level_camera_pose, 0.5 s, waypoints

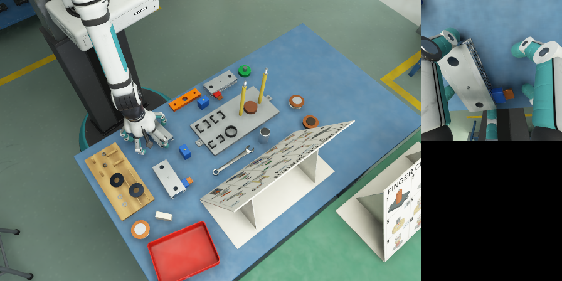R -223 1003 580, 6 100 7, -88 2 48, 122, tips 0 -77 147, 53 -17 147, 35 47 147, -42 59 147, -68 -22 147. Base. Camera 1025, 0 87 49, 100 0 0
R444751395506600507412502548122t500500500i500500500m500500500r500500500l500500500 B500500500

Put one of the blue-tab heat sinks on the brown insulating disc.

R444751395507600506412503548117i491503500m495493500
